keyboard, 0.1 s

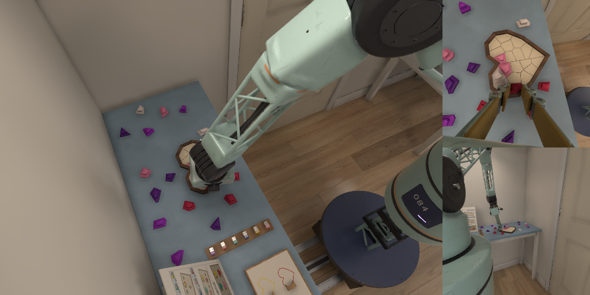R -29 942 406, -3 97 24, 99 0 13, 34. Base. Camera 986, 1 87 50, 100 -1 0

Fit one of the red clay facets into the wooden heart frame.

> z5
